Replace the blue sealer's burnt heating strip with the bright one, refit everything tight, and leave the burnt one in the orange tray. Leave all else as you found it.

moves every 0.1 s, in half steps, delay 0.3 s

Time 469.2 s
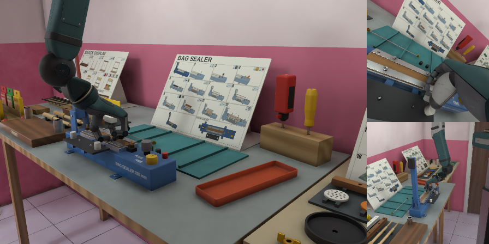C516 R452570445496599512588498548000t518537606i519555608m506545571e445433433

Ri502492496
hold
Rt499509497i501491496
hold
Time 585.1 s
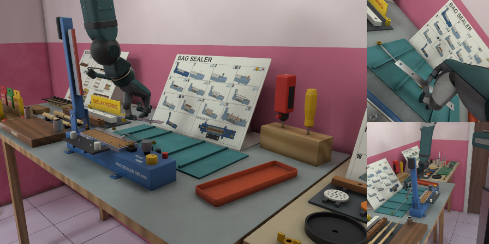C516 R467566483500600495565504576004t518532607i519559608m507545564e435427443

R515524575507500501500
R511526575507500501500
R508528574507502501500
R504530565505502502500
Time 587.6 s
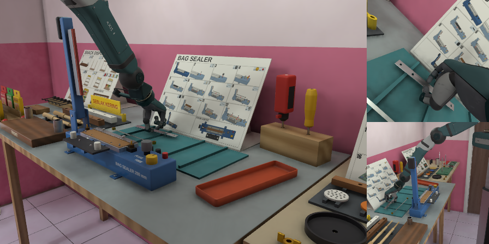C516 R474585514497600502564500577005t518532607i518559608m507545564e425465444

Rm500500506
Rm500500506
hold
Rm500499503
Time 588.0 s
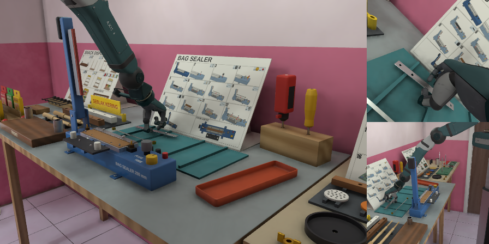C516 R474585514497600502564500577012t518527607i518565608m507544568e425465444

hold
hold
R500492500
R500484500
R500478500
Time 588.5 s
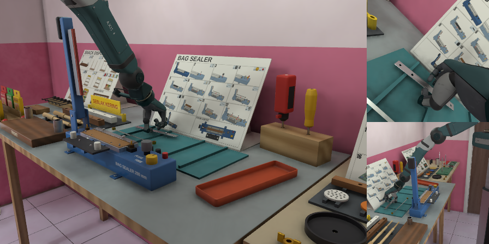C516 R474585514497600502564500577012t518527607i517566608m507543574e425465444

R499474498
R500462491
R500452480500502500500
R498444459500504500500
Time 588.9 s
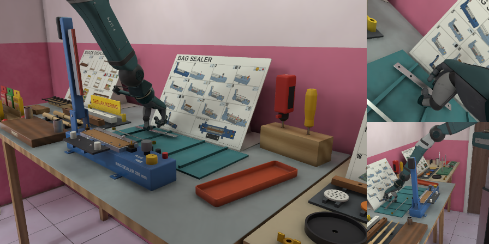C516 R474582514497600502564500577012t518527607i517566608m507543574e426461445

R495444438497504499500
R493456419497504499500
R491470409497504499500
R486480405497506499500
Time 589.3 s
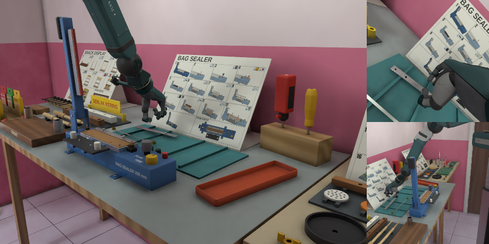C516 R473573510498600503565499576012t518527607i517566608m507543574e429447447

R485484403495506498500
R479488404
R472494407496504500500
R462500410496504500500
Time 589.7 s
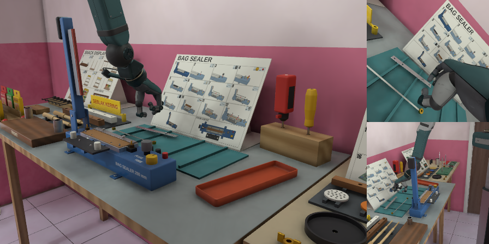C516 R471566493500600502568499573012t518527607i517566608m507543574e434431444

R458504411495504503500
R457508414495504503500
R459512422496504502500
R466522441
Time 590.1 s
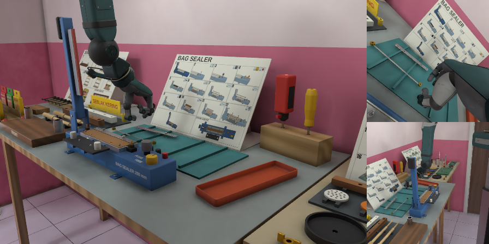C516 R465564474500600499570500571012t518527607i517566608m507543574e437424440

R475530465
R488528484498500501500
R497520495
R499514498
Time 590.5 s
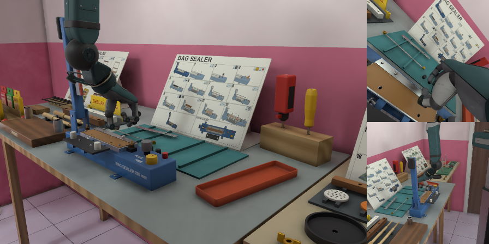C516 R456567457500600497572502569012t518527607i517566608m507543574e440427438

R500510500
hold
hold
Rt499501500
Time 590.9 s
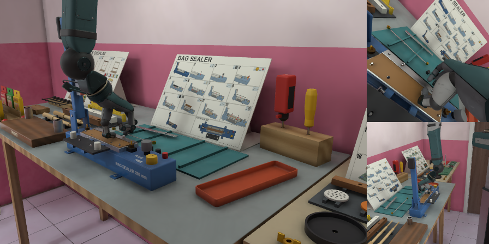C516 R455571456499600496572503569012t518527607i517566608m507543574e440430438

hold
Rt500505500i501495500
hold
Ri500495500
Rt500502500i500495500
Rt500497500i501495500
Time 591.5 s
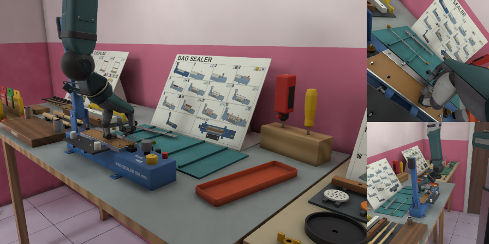C516 R455572456499600496572503569007t518531607i518562608m507543574e440430438

Ri501497500
Rt500501499i500499499
Rt500503498i500498498m500500498
Rm500500497
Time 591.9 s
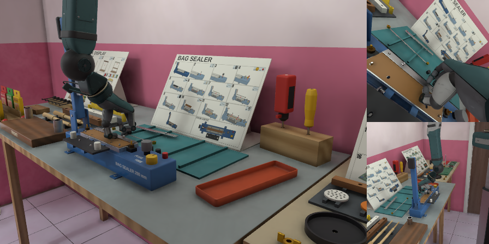C516 R455572456499600496572503569005t518531607i519559608m507543574e440430438

Rt500504499i500496499m500500497
Ri501495498m500500497
Rt500504498m500500497
Rt500505498i501494497m500500497
Rm500500497
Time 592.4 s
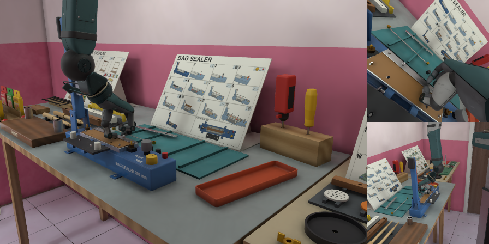C516 R455572456499600496572503569004t518532606i518559608m507543571e440430438

Rt500505497i501493496m500500497
hold
R500500500t501505497m500500497
R500496500
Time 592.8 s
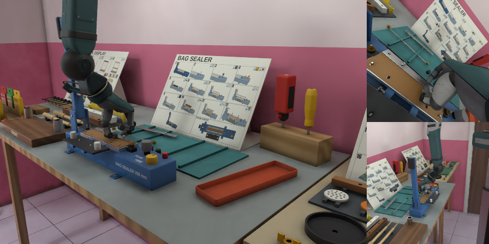C516 R455572456499600496572503569004t517532607i518559608m507543567e440430438

R500494500
R502492499m500501499
R502490499
R500490500
R500494500
